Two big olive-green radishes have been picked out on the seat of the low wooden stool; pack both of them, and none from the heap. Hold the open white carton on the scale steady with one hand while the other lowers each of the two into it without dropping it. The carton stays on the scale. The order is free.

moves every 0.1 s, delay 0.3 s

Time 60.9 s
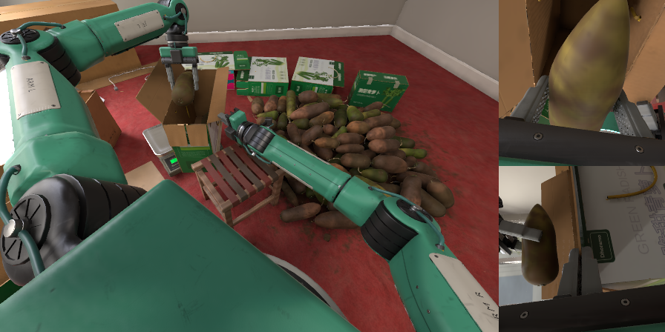C550 R472608396434514574521598501002e570593287 L442593414501595467600500503070e394544352

Le503486499
hold
hold
L500510501
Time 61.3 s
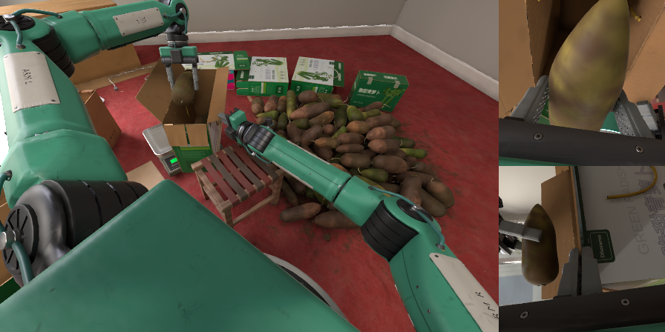C550 R472608396434514574521598501002e570593287 L442593414501595467600500503070e395539352

L500520501e499508501
L500531502e499517503
L500537502e499521503
L499544502e500521503
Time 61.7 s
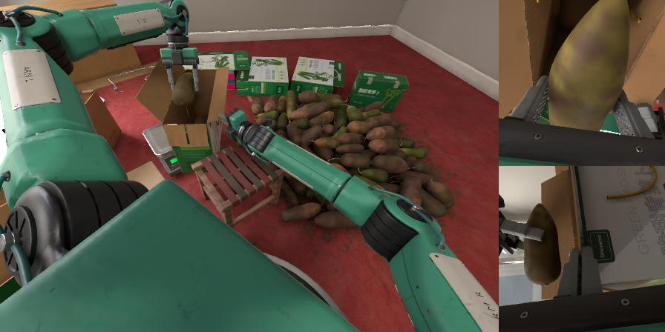C550 R472608396434514574521598501002e570593287 L442596414501595468600500503070e396538352

L499548502500501499500e502518504
L500549501e503516504
L501549500e505515505
L500550499
